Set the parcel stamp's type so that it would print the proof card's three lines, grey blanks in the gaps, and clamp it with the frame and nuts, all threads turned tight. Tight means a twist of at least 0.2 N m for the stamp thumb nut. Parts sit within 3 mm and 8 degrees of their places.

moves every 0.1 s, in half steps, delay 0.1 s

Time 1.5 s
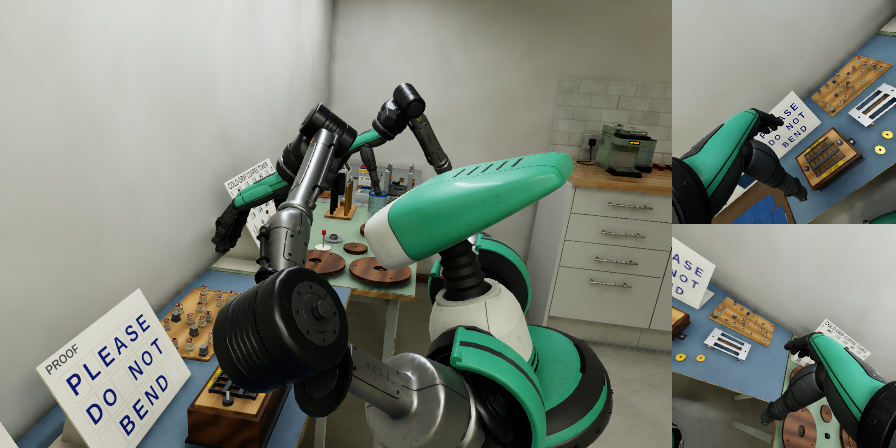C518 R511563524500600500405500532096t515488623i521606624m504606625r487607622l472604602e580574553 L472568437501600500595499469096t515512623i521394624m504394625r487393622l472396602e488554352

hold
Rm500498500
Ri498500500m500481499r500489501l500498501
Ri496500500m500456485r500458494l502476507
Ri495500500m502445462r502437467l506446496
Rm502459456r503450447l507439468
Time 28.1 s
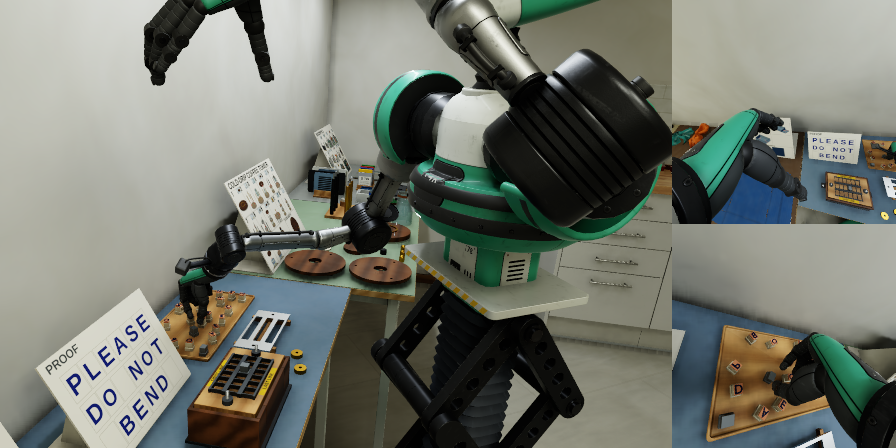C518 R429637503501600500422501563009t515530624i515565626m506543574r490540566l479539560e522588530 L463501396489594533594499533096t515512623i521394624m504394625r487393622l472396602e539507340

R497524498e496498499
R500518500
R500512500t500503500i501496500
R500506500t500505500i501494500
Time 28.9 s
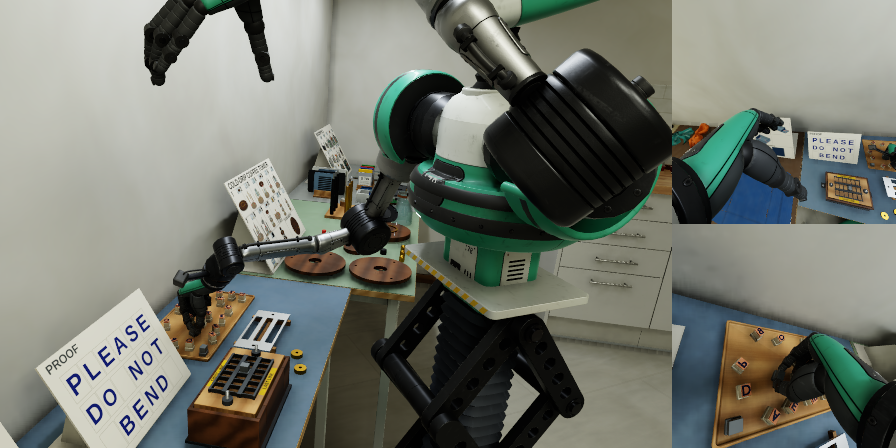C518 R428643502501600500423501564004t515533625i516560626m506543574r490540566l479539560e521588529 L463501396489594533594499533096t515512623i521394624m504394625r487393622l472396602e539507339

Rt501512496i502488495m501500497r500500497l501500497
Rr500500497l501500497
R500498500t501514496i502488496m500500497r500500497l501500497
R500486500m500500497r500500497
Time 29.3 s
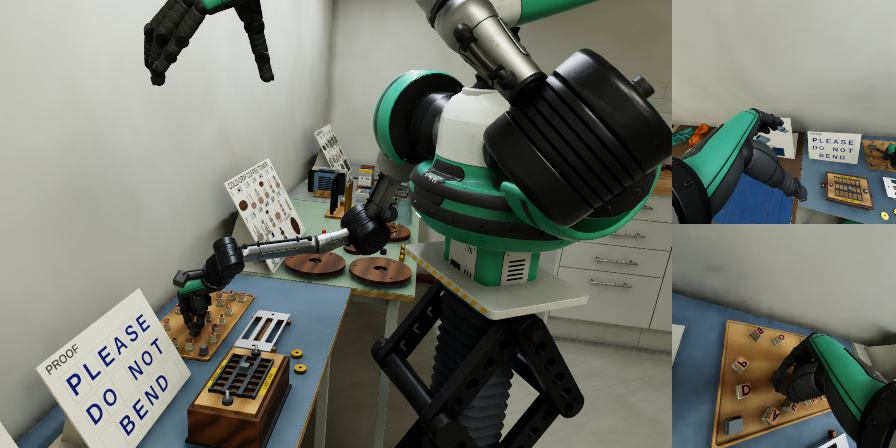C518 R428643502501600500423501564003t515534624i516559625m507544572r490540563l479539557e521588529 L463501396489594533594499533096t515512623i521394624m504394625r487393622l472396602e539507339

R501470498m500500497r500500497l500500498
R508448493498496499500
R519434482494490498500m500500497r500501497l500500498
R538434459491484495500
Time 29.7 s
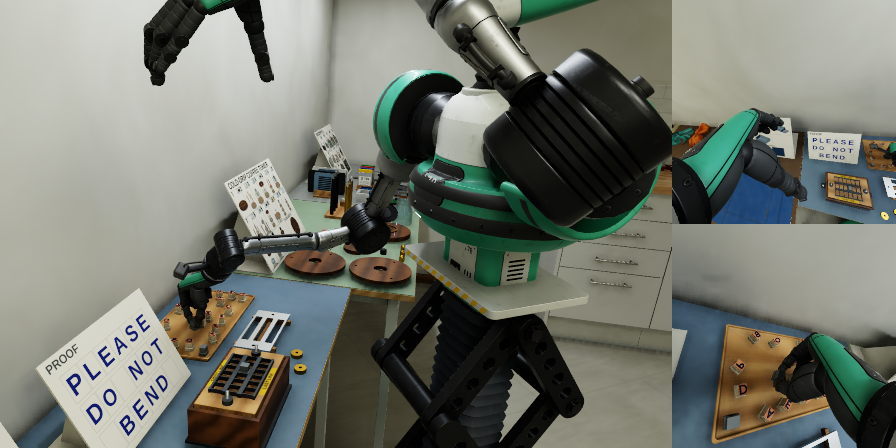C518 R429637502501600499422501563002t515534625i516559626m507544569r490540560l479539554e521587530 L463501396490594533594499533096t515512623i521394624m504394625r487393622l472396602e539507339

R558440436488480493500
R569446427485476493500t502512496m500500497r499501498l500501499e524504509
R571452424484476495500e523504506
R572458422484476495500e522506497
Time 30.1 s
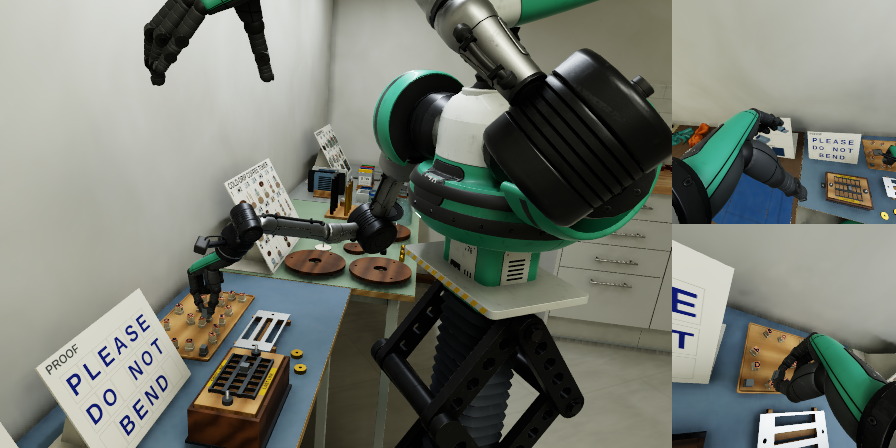C518 R440623490505599491415509551003t515534624i516559626m507544566r490541558l479540553e526588532 L463501396490594533594499533096t515512623i521394624m504394625r487393622l472396602e539507340

R575466419484476495500m500501498r500501499l500501499e523506493
R577480416484476495500
R576488417484478495500
R572496422482478496500
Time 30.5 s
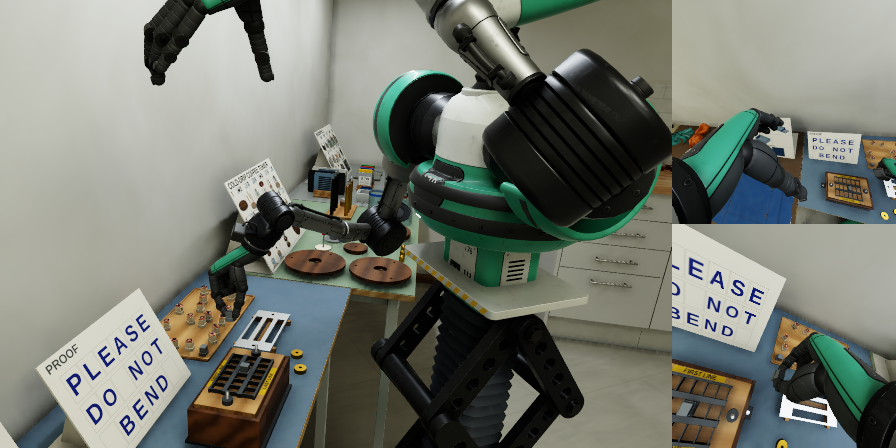C518 R456616472511598481407517534003t515534624i516559626m507545563r490542556l478541551e531589531 L463501396490594533594499533096t515512623i521394624m504394625r487393622l472396602e539507340

R564500429484480498500
R555504441488484498500
R541508456491488498500
R524512473493494499500
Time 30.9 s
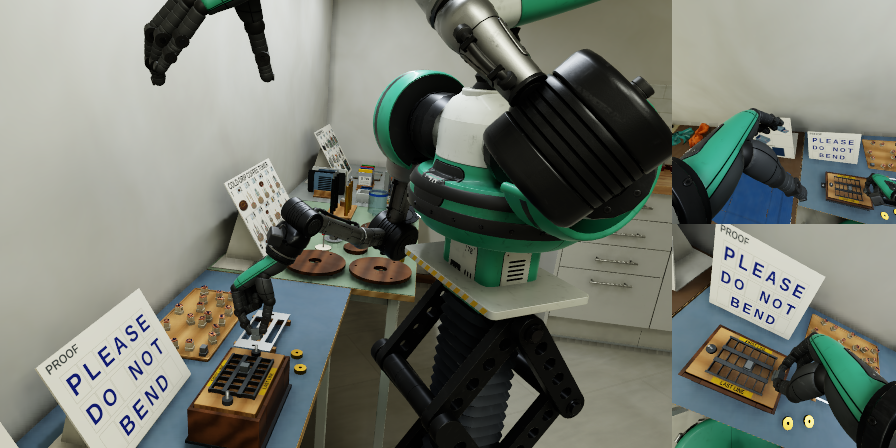C518 R470616456516595473404522518003t515534624i516559626m507545563r490542556l478541551e538591528 L463501396490594533594499533096t515512623i521394624m504394625r487393622l472396602e539507340

R512514489496498499500
R505510497498498499500
R501504498
hold
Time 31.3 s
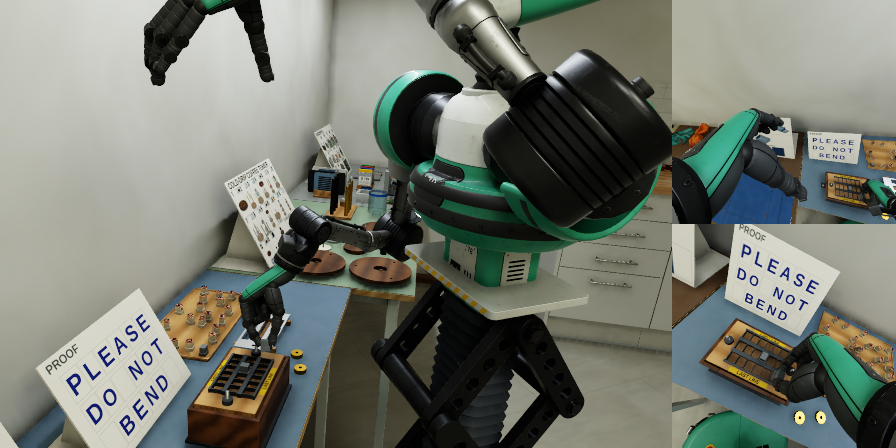C518 R474618452518594470404523514003t515534624i516559626m507545563r490542556l478541551e540591528 L463501396489594533594499533096t515512623i521394624m504394625r487393622l472396602e539507340

hold
hold
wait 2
R500508500499502502500
R500518500499504502500
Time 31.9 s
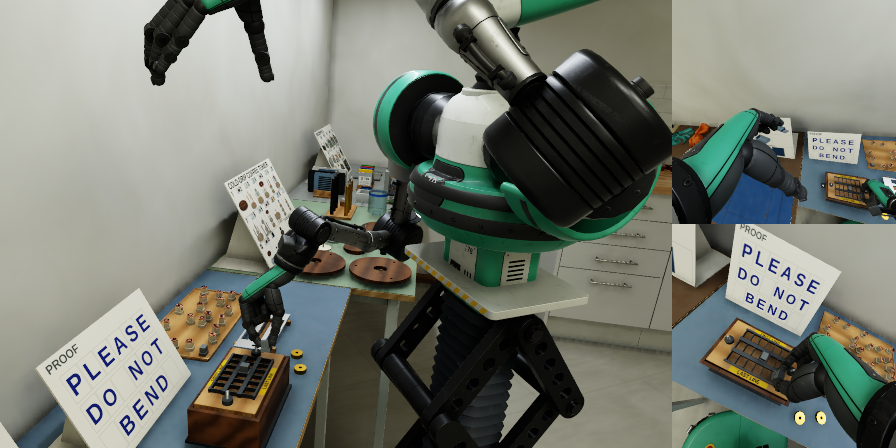C518 R474619452518594470404523514003t515534624i516559626m507545563r490542556l478541551e540591528 L463501396489594533594499533096t515512623i521394624m504394625r487393622l472396602e539507340

R500520500
R501518498
R501514498
R500512500e498498506
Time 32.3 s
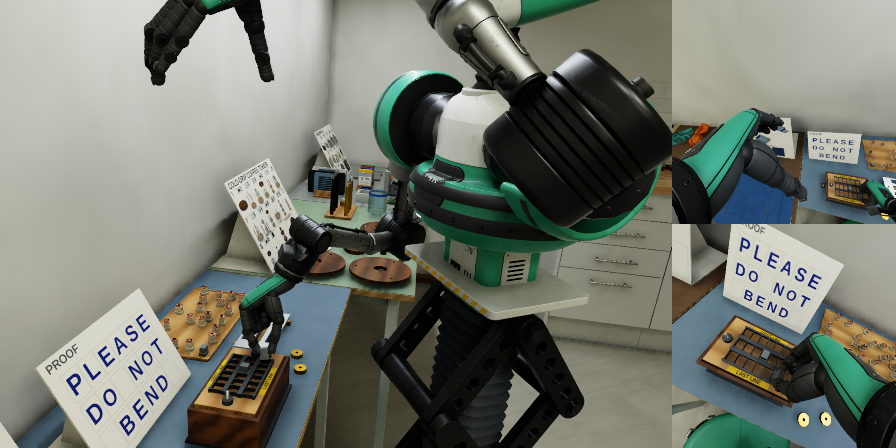C518 R474623452517594469404522515003t515534624i516559626m507545563r490542556l478541551e542591529 L463501396489594533594499533096t515512623i521394624m504394625r487393622l472396602e539507340

R496506505
R495502506502500501500
R499500502513500503500
R502502494527500508500
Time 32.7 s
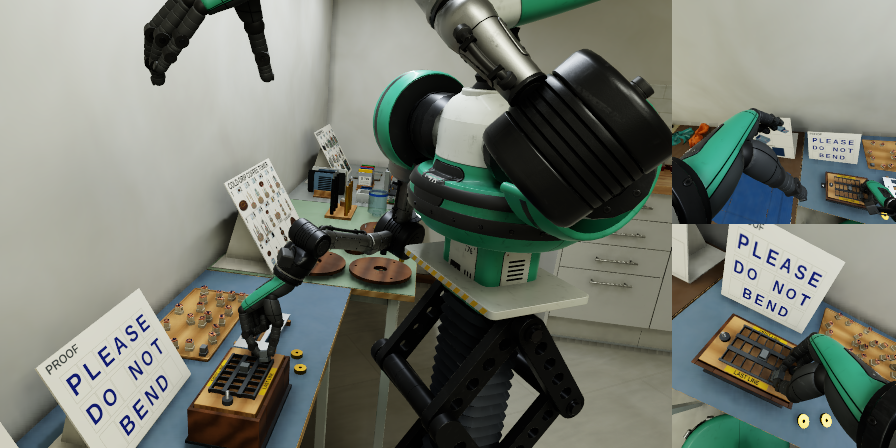C518 R473624453516594471404522516003t516534624i516559626m507545563r490542556l478541551e541590530 L463501396489594533594499533096t515512623i521394624m504394625r487393622l472396602e539507340

R503504490528500512500
R504506488524500512500
R503506492520500511500
R504504495513500510500
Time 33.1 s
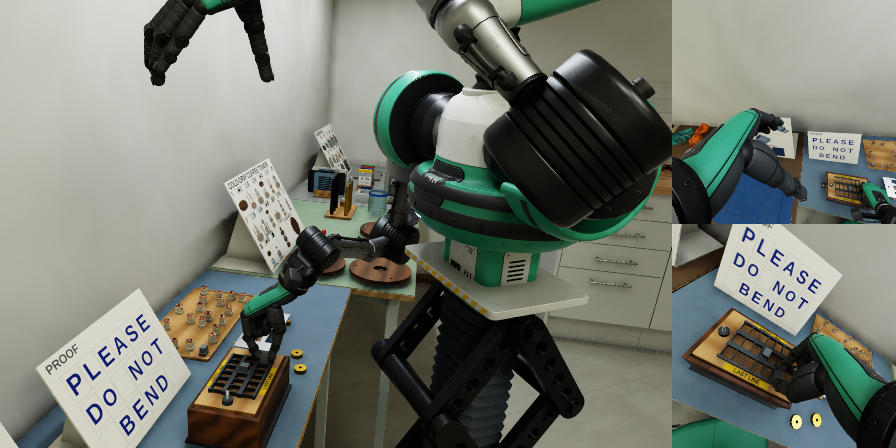C518 R474625451507599491402509519003t515534624i516558626m507545563r490542556l478541551e537592523 L463501396489594533594499533096t515512623i521394624m504394625r487393622l472396602e539507340

R504504498506500505500
R501504498
hold
hold
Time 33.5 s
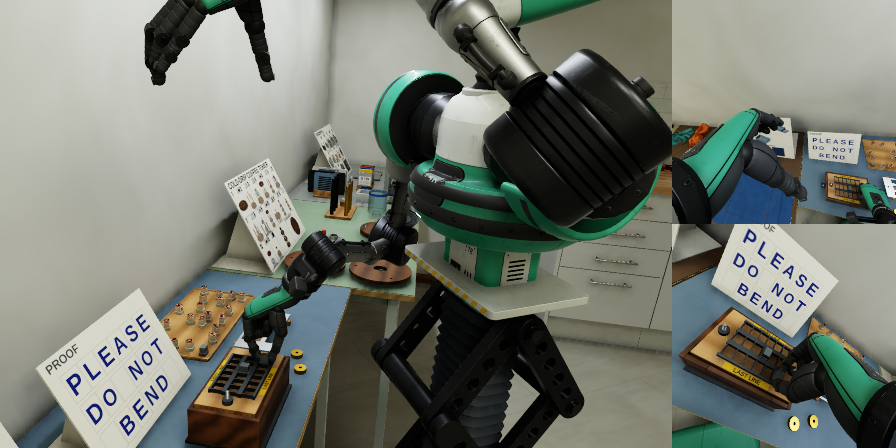C518 R474625451505600494402506519003t515534624i516558626m507545563r490542556l478541551e537592523 L463501396489594533594499533096t515512623i521394624m504394625r487393622l472396602e539507340

R500500500500500500500
hold
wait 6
Rt500509497i501491497
R500502500t500503499i500498499
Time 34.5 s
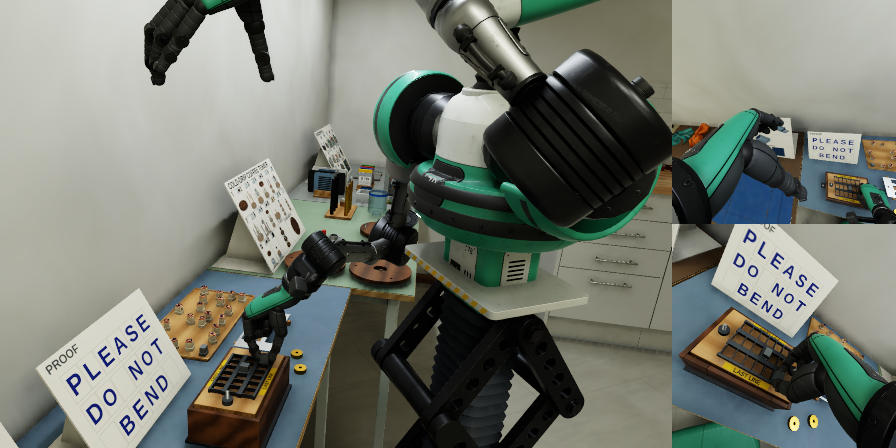C518 R474625451505600494402506519003t515534624i516558626m507545563r490542556l478541551e537592523 L463501396489594533594499533096t515512623i521394624m504394625r487393622l472396602e539507340

R500504500t500499500i500501500
Ri500502500
Rt501499500i500503500
Rt500498500i499504500
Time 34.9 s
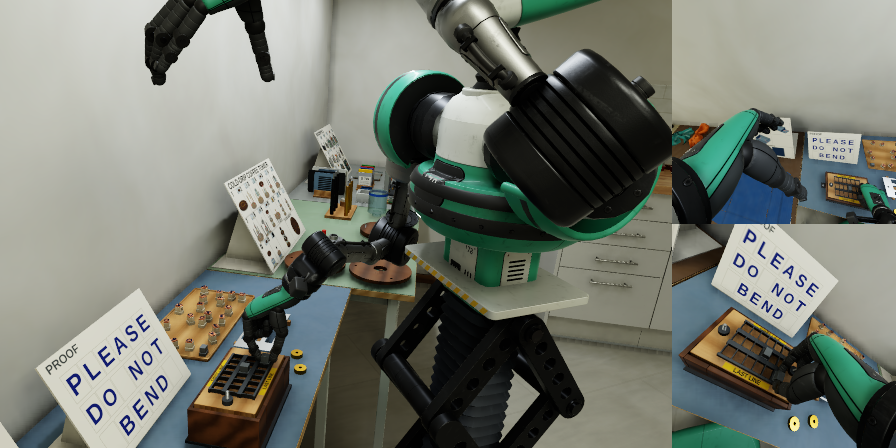C518 R474625451504600494402505519006t515531625i516559625m507545563r490542556l478541551e537592523 L463501396489594533594499533096t515512623i521394624m504394625r487393622l472396602e539507340

Rt500497500i499506501
Rt500497500i499506501
Rt500499500i499507501
R500502500i499508501
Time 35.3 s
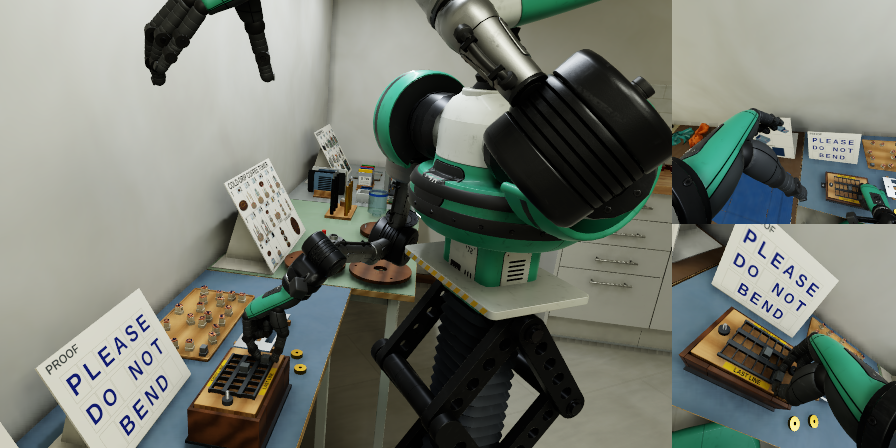C518 R474625451504600494402506519010t515528625i516560625m507545563r490542556l478541551e537592523 L463501396489594533594499533096t515512623i521394624m504394625r487393622l472396602e539507340

hold
Rt500501500i499503501m500500502r500499502l500500502
Ri500498500m500497504r500497503l500499504
Rm500500506r500499506l500499503
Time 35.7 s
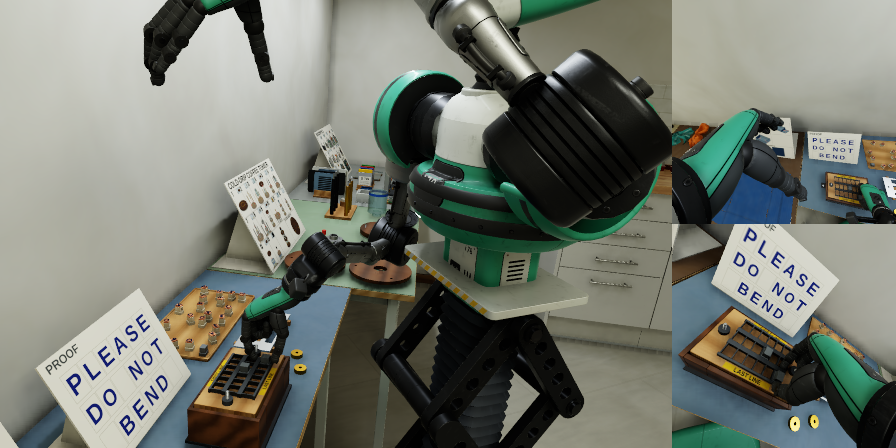C518 R474626451505600494402506519013t515528625i514568626m507545564r490542557l478541552e537592523 L463501396490594533594499533096t515512623i521394624m504394625r487393622l472396602e539507340

Rr500499504l501498503
R500498500m500500504r500499503l501499503
R500492500m499500502r500500502l501499503
R500482500m499500502r500500502
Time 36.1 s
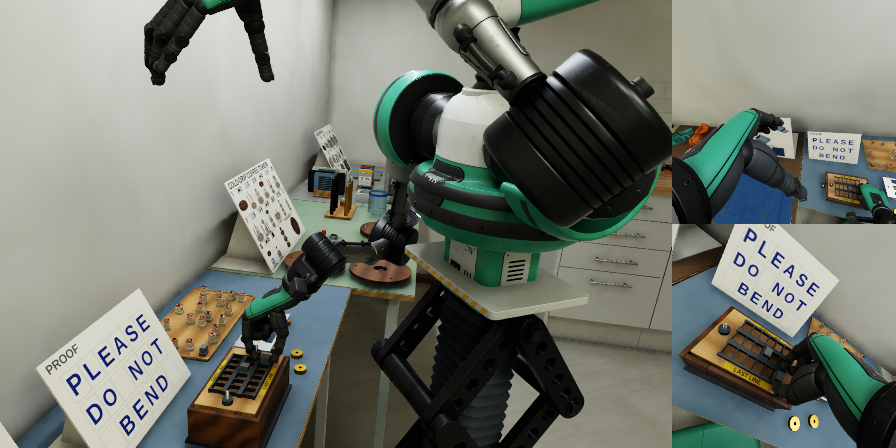C518 R474625451505600494402506519011t515529625i515566626m507544570r490540562l479539557e537592523 L463501396489594533594499533096t515512623i521394624m504394625r487393622l472396602e539507340

R499470504500496500500i500499500m500500502r500500502l500500502
R493464525500488500500m500499503r500500502
R483466550500480503500m500500502
R472480580500468503500m500500502
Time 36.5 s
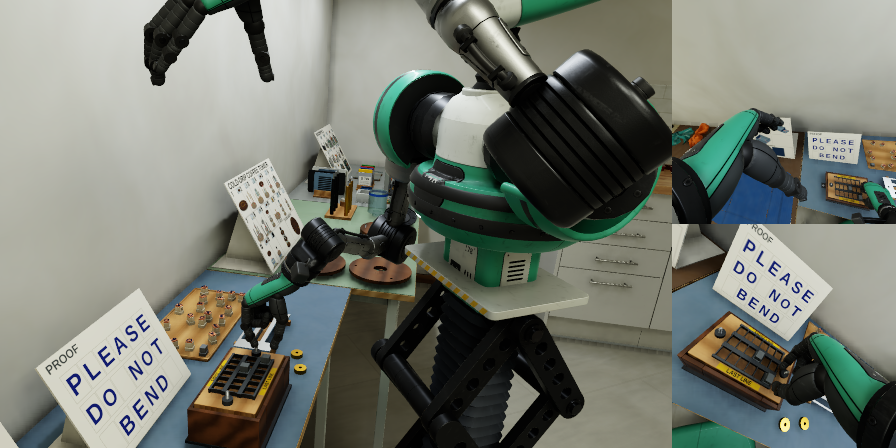C518 R473619455505600494401505513010t515529625i515565626m506543572r490540565l478539559e536592525 L463501396489594533594499533096t515512623i521394624m504394625r487393622l472396602e539507340

R465494602500460503500r500500501
R462504613499458504500e499414640
R460510614501456506500m500500501e498394634
R460516611501456506500e499382614
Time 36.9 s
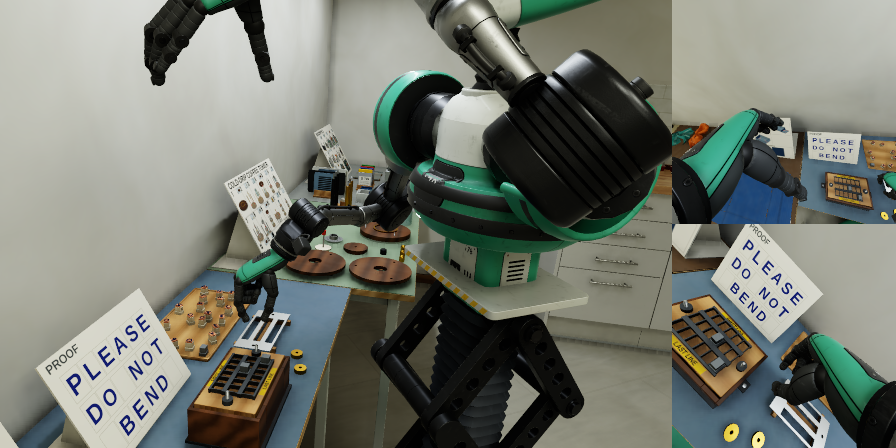C518 R465619477504600496401503484010t515529625i515565626m506543574r490540566l478539559e536579550 L463501396489594533594499533096t515512623i521394624m504394625r487393622l472396602e539507340

R460520608500456503500
R461524607500456503500
R461524604501458506500
R465522592501464506500
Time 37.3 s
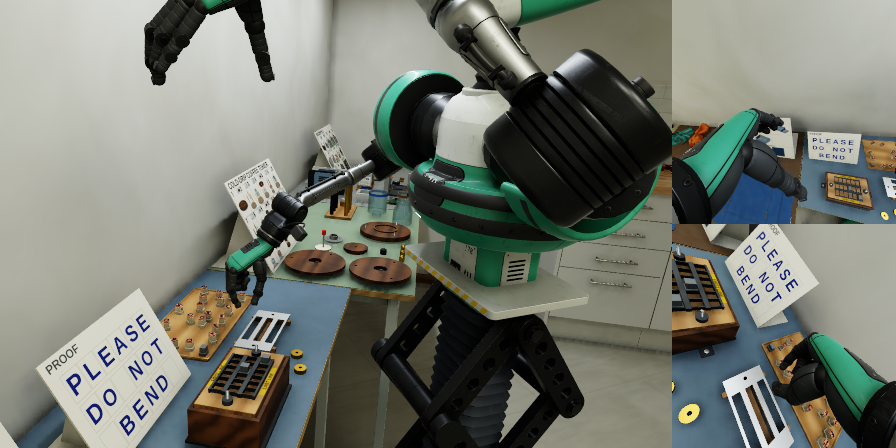C518 R457624500503600498412501452010t515529625i515565626m507543574r490540566l478539559e533553571 L463501396489594533594499533096t515512623i521394624m504394625r487393622l472396602e539507340

R468520579500468503500e458418518
R471520574502470501500e469452506
R471518574503472502500e493494499
R473518573503472502500e512534494
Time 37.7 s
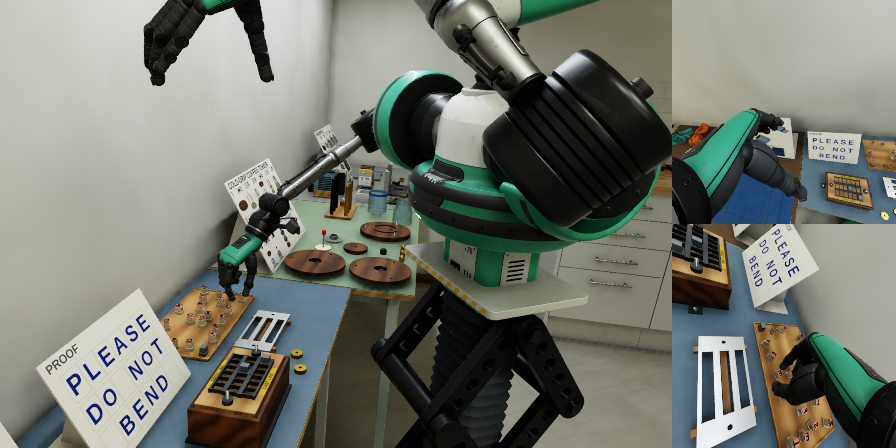C518 R450629518502600499426501432010t515529625i515565626m507543574r490540566l478539559e526536575 L463501396489594533594499533096t515512623i521394624m504394625r487393622l472396602e539507339

R475520573502470501500
R472524583500466503500
R469524588502464504500
R472522577502466501500
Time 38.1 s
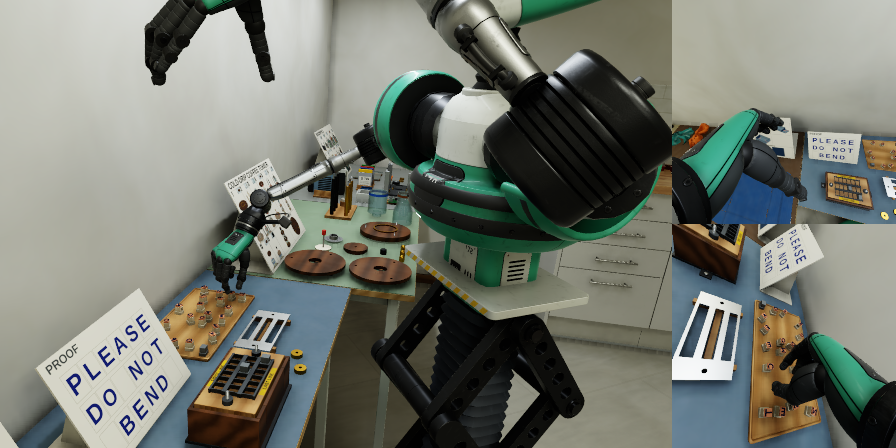C518 R444633536500600499444500417010t515529625i515565626m507543574r490540566l478539559e527544573 L463501396489594533594499533096t515512623i521394624m504394625r487393622l472396602e539507339

R479516562502472501500
R485510542502484501500
R493506525503492500500
R496502512
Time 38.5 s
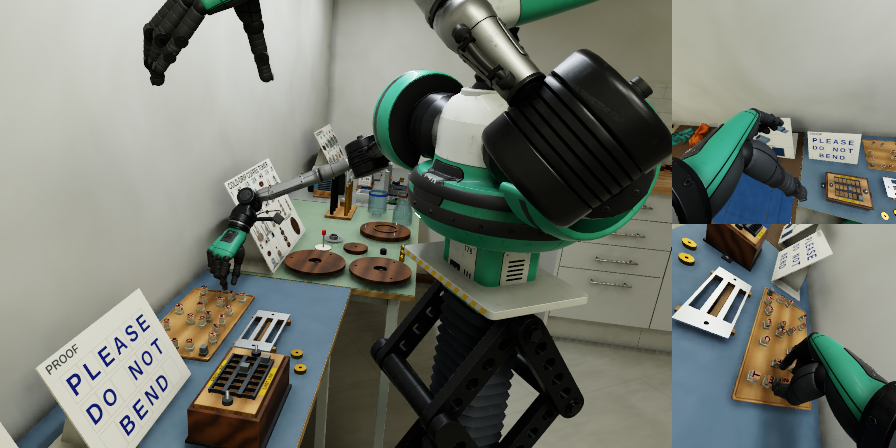C518 R440636547500600499459500409010t515529625i515565626m507543574r490540566l478539559e522552569 L463501396489594533594499533096t515512623i521394624m504394625r487393622l472396602e539507340

R499500504502500501500
hold
R500500500
hold
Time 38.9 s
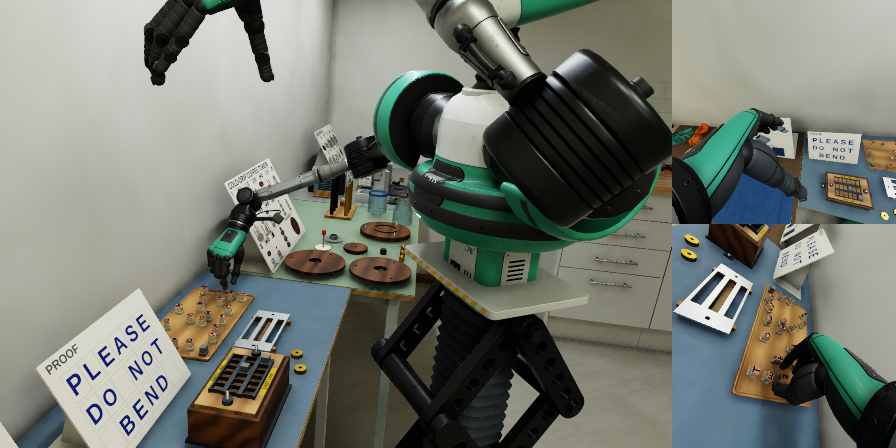C518 R439636548500600500459500409010t515529625i515565626m507543574r490540566l478539559e521553568 L463501396489594533594499533096t515512623i521394624m504394625r487393622l472396602e539507340

R500500500
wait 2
R507508498500496497500
R512516494499494494500
R509520495501496496500
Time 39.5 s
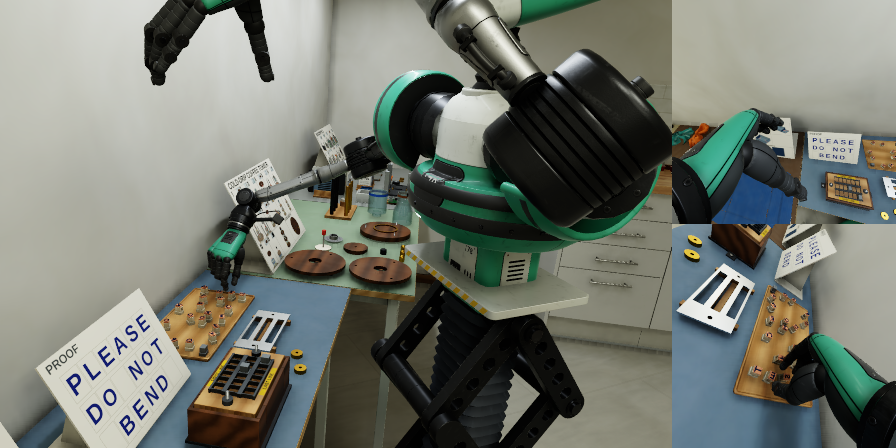C518 R441638548501600500461501408010t515529625i515565626m507543574r490540566l478539559e521553568 L463501396489594533594499533096t515512623i521394624m504394625r487393622l472396602e539507340

R504522498
R501518498
R500512500t500504500i501496500
R500506500t500506500i501493500
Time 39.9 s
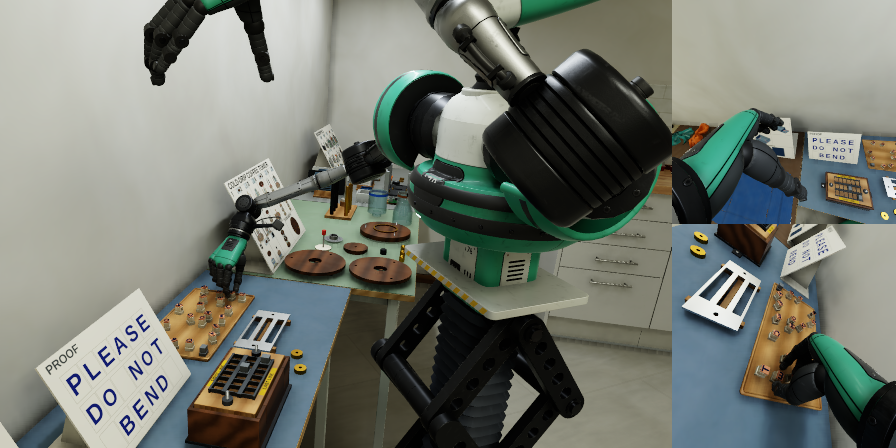C518 R441642547502600501462502408010t515529625i515565626m507543574r490540566l478539559e520556566 L463501396489594533594499533096t515512623i521394624m504394625r487393622l472396602e539507340

Rt500506500
Rt500506500i501493500
Rt500505498i500495498
Rt501509497i501491497m500500498r500501498l501500499
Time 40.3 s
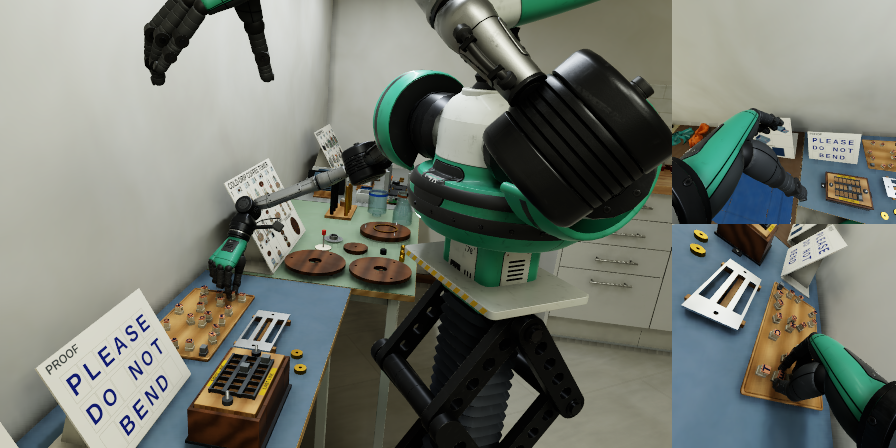C518 R441642547502600501462502408003t515533625i516559627m506543574r490540566l478539559e520556566 L463501396489594533594499533096t515512623i521394624m504394625r487393622l472396602e539507340

Rt501513495i502487495m500500497r500500497l501500497
Ri502488496m500500497r500500497
R500496500m500500497r500500497l501500497
R500486500m500500497r500500497l501501498
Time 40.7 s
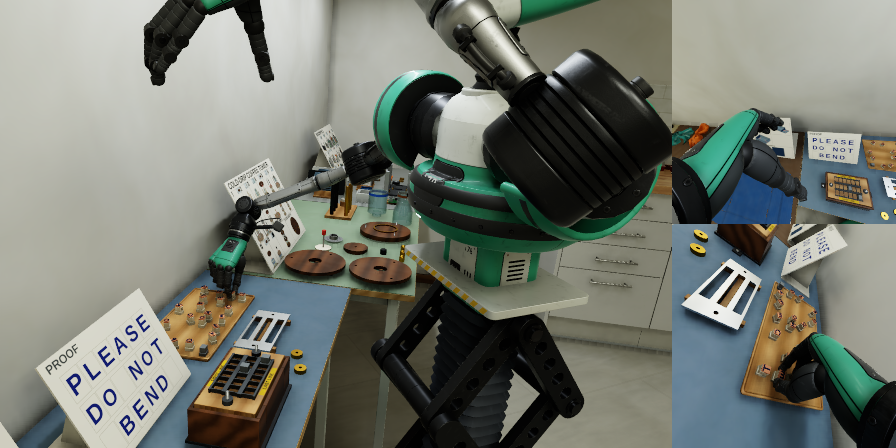C518 R441642547502600501462502408002t515534624i516559626m507543571r490540563l479539556e520556566 L463501396490594533594499533096t515512623i521394624m504394625r487393622l472396602e539507340

R501472498m500500497r500500497l501501498
R509456489498506499500t501511497m500500497r500500497l500500498e513458526
R517446472497514500500e528450532
R526446444494524501500m500500497r500501497l500500498e553468527
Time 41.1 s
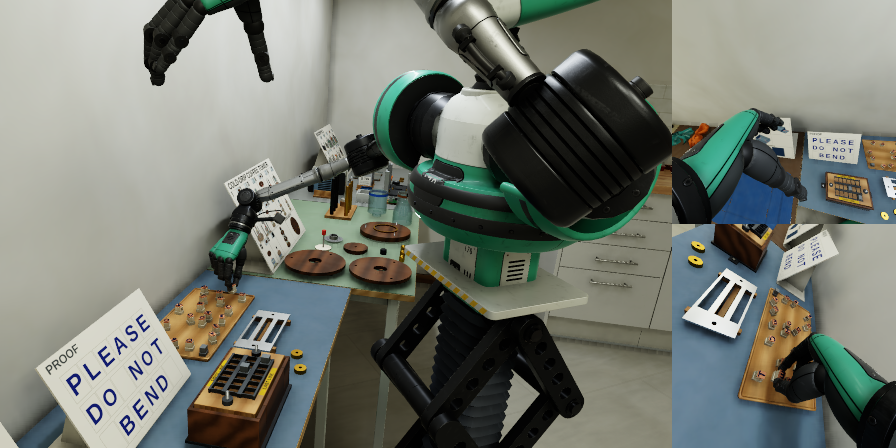C518 R442635546503600500459501409002t515534624i516559626m507544568r490540560l479540554e521552569 L463501396490594533594499533096t515512623i521394624m504394625r487393622l472396602e539507340

R535450423492534501500e568480521
R538454410490538500500m500500497e562482516
R536458403488540498500r499501499l500501499e556498506
R530464398490540497500e548522495
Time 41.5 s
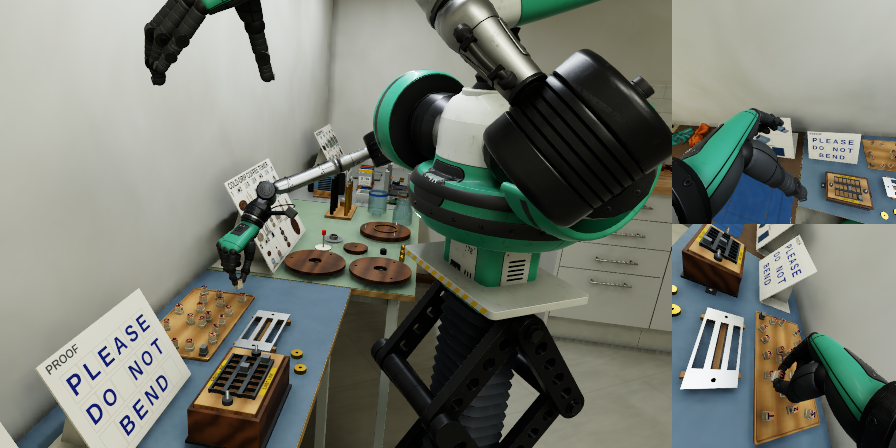C518 R449625528501600495438496422003t515534624i516559626m507544565r490541557l479540552e534545574 L463501396490594533594499533096t515512623i521394624m504394625r487393622l472396602e539507340

R527468396489540494500m500501498r500501499e530526491
R522472392488540493500e513532487
R518478391489540491500r500502499l500501499e503552477
R512480392490540490500e494574462
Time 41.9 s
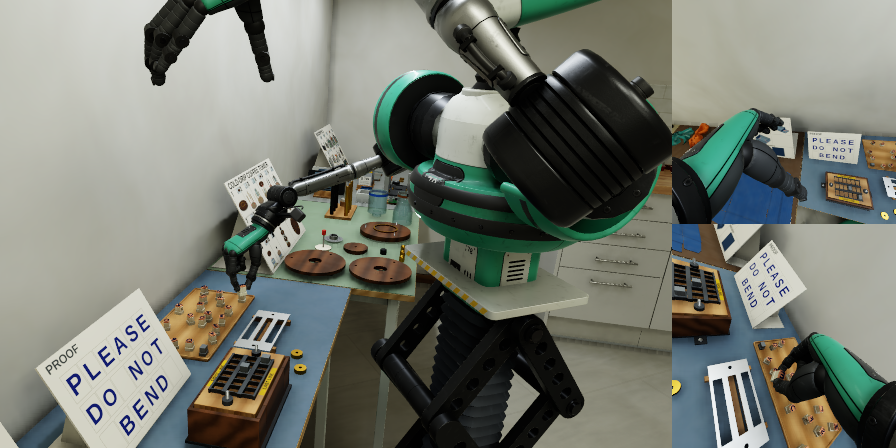C518 R455618503503599486415495447003t515534624i516559626m507545562r490542556l478541551e541554571 L463501396490594533594499533096t515512623i521394624m504394625r487393622l472396602e539507340

R508482391492540488500e484586446
R503484390491538485500e472592432
R502484389493538487500
R500486388494538485500
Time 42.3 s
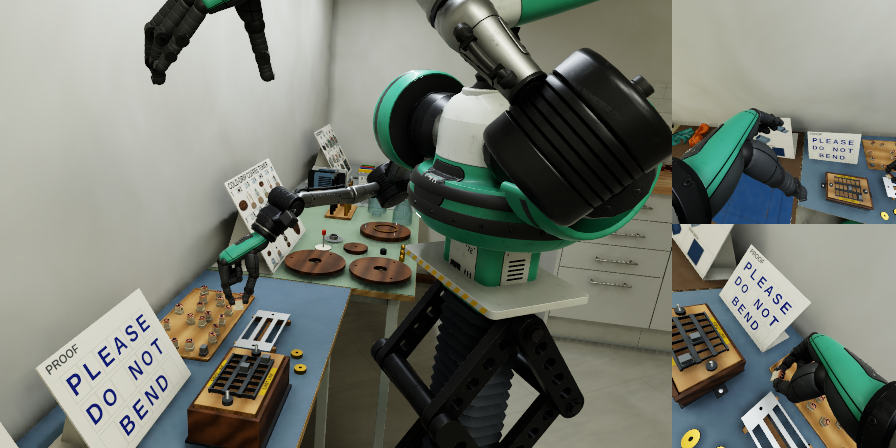C518 R456615482506598480404500471003t515534624i516559626m507545562r490543556l478542551e537568561 L463501396489594533594499533096t515512623i521394624m504394625r487393622l472396602e539507340

R497486388494536482500
R497490388495534481500
R498494386497532482500
R499500392497528485500
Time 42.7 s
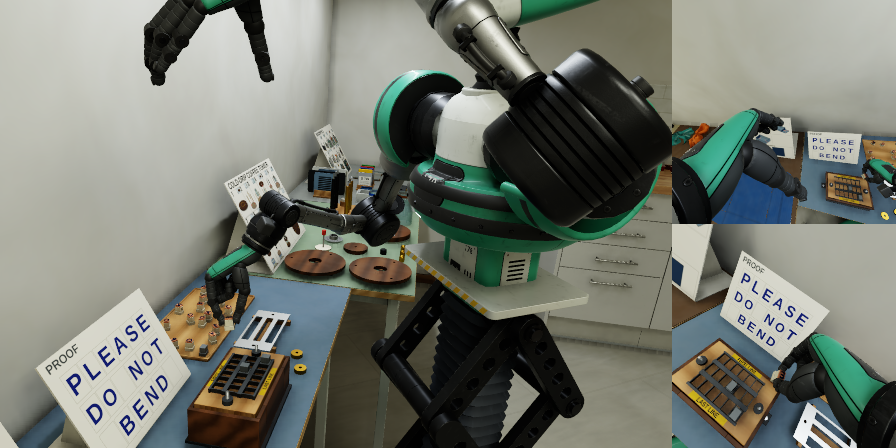C518 R456612457512596474401512497003t515534624i516559626m507545562r490543556l478542551e527585538 L463501396489594533594499534096t515512623i521394624m504394625r487393622l472396602e539507340

R500508400497522485500
R502518417499516489500
R504524437498510493500
R503524464498506496500e493502477
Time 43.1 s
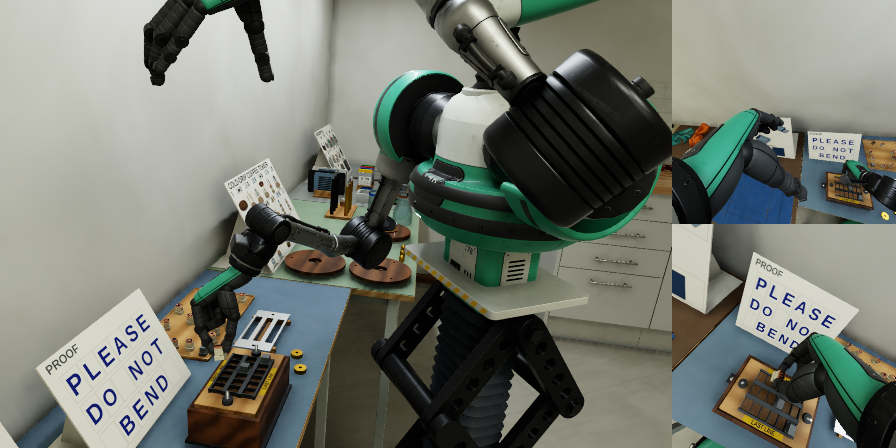C518 R456616435518594470403522513003t515534624i516559626m507545562r490543556l478542551e520591512 L463501396489594533594499534096t515512623i521394624m504394625r487393622l472396602e539507340

R501518486e490498500
R500510497e493498505
R500504500
hold
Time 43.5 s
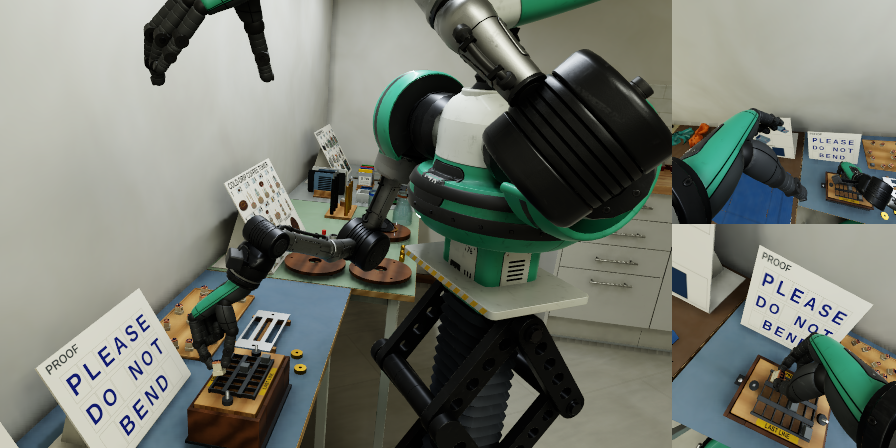C518 R456618433518594470404523514003t515534624i516559626m507545562r490543556l478542551e519591512 L463501396489594533594499533096t515512623i521394624m504394625r487393622l472396602e539507340

R501500498
hold
hold
hold
R500508500500504500500
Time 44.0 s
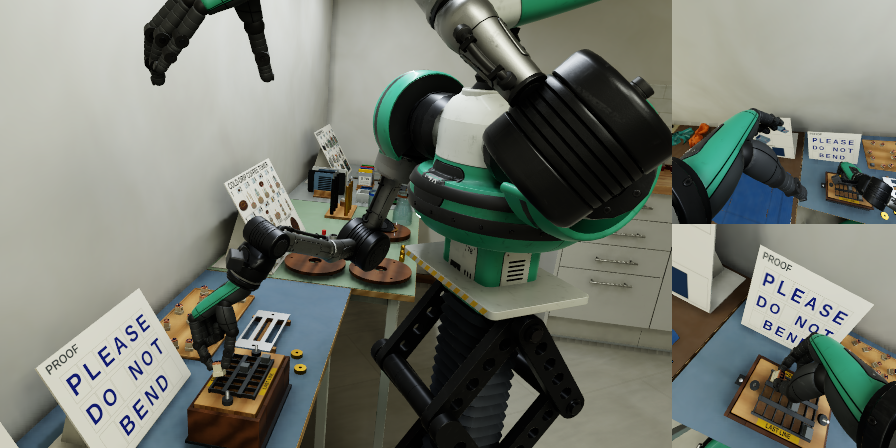C518 R457618433518594470404523514003t515534624i516559626m507545562r490543556l478542551e519591512 L463501396489594533594499533096t515512623i521394624m504394625r487393622l472396602e539507340

R501516498503508500500
R501520498
R498518499
R500514500
